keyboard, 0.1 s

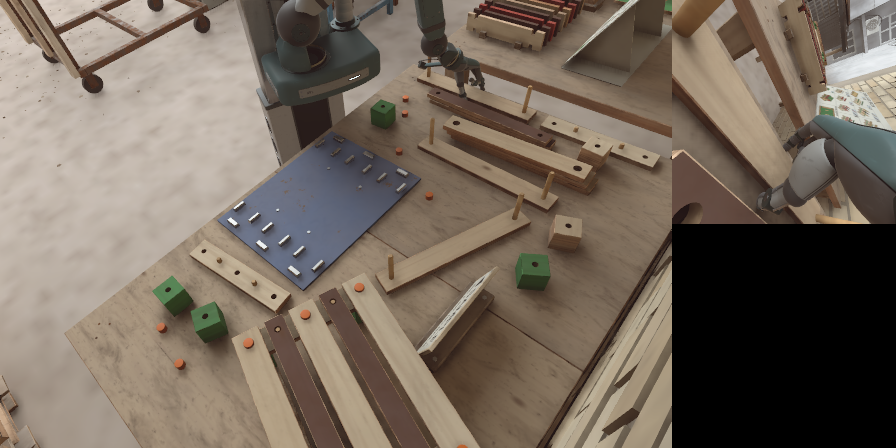R 338 873 1204, 28 90 -34, 77 0 64, 46, tips 15 4 125, 15 88 126, 6 43 73. Base. Camera 1738, -9 77 63, 99 12 0

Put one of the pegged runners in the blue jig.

> x25 middle 0 0 -2
